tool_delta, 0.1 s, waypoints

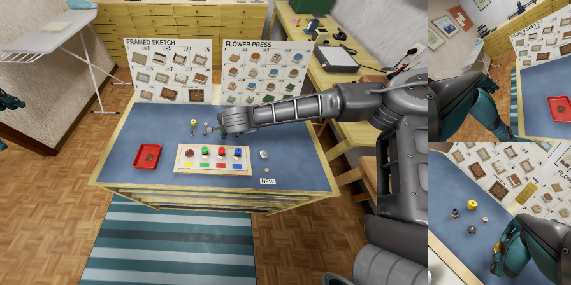R 34 519 384, 0 100 0, -16 0 99, 13, tips 17 27 107, 18 65 108, 6 44 64, -10 42 57. L -412 218 185, 0 100 0, 41 0 -91, 96, tips 15 12 123, 21 -106 124, 4 -106 125, -13 -107 122. Base. Head -24 58. Camera 1431, 0 85 53, 100 0 0

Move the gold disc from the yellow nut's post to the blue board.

R487507520500500500487t501504497i501495498m500500500r500499501 L500500500 B500500500 E502500
